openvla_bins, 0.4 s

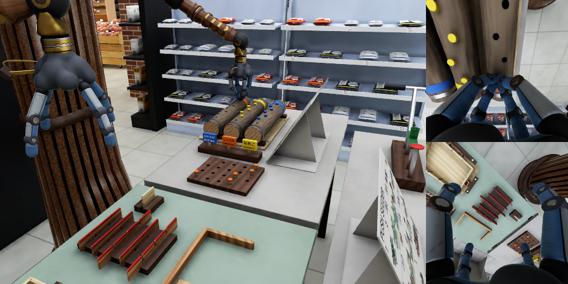R -320 -26 762, 2 91 41, 48 -37 79, 195, tips 0 -110 179, 109 0 179, 0 109 179, -109 0 179. L 146 -245 1752, 3 91 41, -95 15 -27, 2, tips 0 10 180, 10 -1 181, -1 -12 180, -11 -1 180. Base. Camera 621, -2 -91 -41

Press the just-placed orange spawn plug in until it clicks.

129 128 128 128 128 128 255 128 128 128 128 128 128 128 128 128 128 128 128 129 118 123 128 128 128 0 128 125 126 125 128 126 127 131 126 131 128 126 128 128 128
